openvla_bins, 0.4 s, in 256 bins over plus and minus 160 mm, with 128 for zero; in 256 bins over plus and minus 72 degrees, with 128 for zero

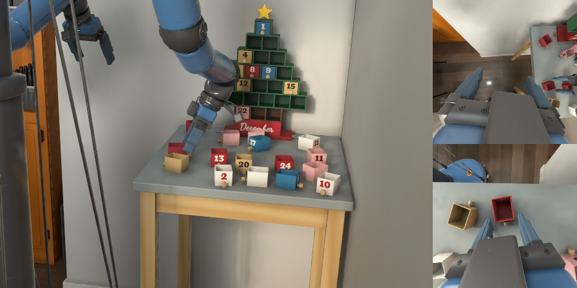R -76 2 1532, -46 86 24, -6 -30 95, 56. L -345 -246 1576, 16 70 70, 92 14 -36, 94. Base. Camera 1259, 4 -95 -30

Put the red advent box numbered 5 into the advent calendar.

126 137 130 128 128 128 153 128 128 128 128 128 128 255 128 128 128
